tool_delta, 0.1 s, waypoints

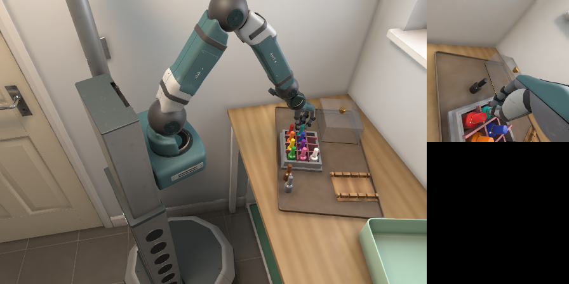R 322 814 891, -1 100 -9, 89 5 45, 2, tips 16 40 125, 21 54 124, 3 61 126. Base. Camera 908, -2 71 70, 100 2 0

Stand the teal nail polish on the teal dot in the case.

R500500500499500500499t500499500i500501500m500501500
